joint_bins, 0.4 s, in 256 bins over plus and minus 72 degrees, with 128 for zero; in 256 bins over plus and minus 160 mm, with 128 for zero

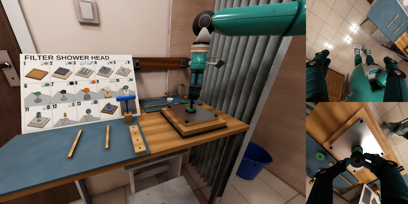R joints -16 84 29 114 88 -91 -95, 300 -501 117, 1 2 -100, -38 92 1, 28, tips 0 -23 145, 12 23 147, -12 21 146. L joints 122 78 -67 115 -53 101 -17, 342 184 389, 0 -7 -100, 4 -100 7, 126, tips 0 75 145, 12 -74 147, -12 -74 147. Torso joints 465. Base. Head -52 22. Camera 165 -73 251, 58 -73 -37, -78 -62 0

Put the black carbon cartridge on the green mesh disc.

130 126 118 128 123 135 128 27 128 128 128 128 128 128 128 128 128 128 128 128 128 128 128 128 255 128 128 128 128 128 128 128 128 128 128 128 128 128 128 128
